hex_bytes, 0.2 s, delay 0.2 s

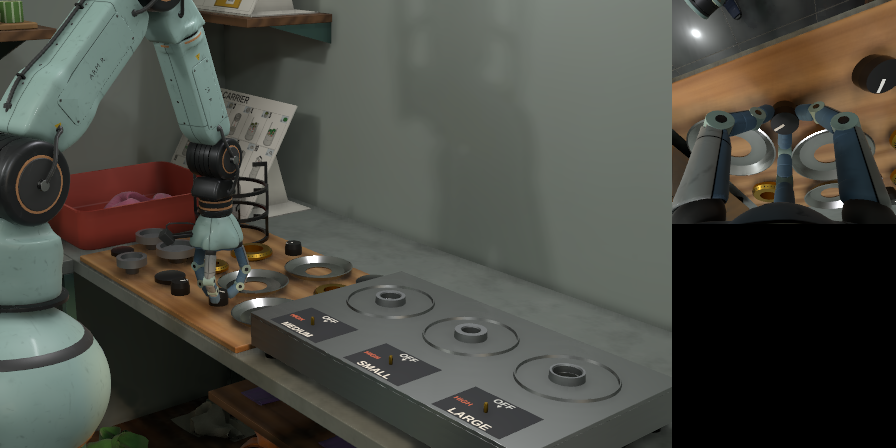R -209 634 1681, 0 100 0, 16 0 99, 27, tips 0 -20 145, 19 12 145, -18 12 145. Base. Camera 673, 0 29 96, 100 -1 0

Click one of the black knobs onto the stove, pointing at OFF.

6E66D56BA7F27F7655BDB800800800800800800800800800800800800
